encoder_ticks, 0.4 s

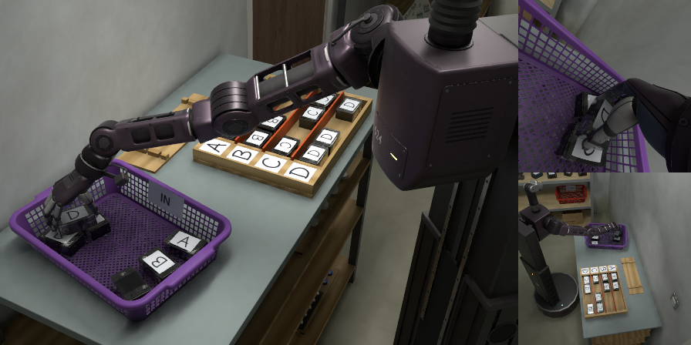R joints 51 20 -11 29 41 -45 -43, 657 -310 69, 5 -11 -99, 95 31 2, 79, tips 14 -8 104, 17 84 106, 3 83 105, -11 81 102, -23 80 90. Torso joints 810. Base. Camera 516 708 924, -20 -77 -61, -97 25 1
2627,2281,1918,2372,2516,1538,1564,79,14,-8,104,17,84,106,3,83,105,-11,81,102,-23,80,90,810,0,0,2048

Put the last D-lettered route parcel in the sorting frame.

2592,2329,1910,2612,2472,1373,1705,65,12,6,107,17,79,107,3,74,105,-11,76,102,-23,80,90,810,0,0,2048
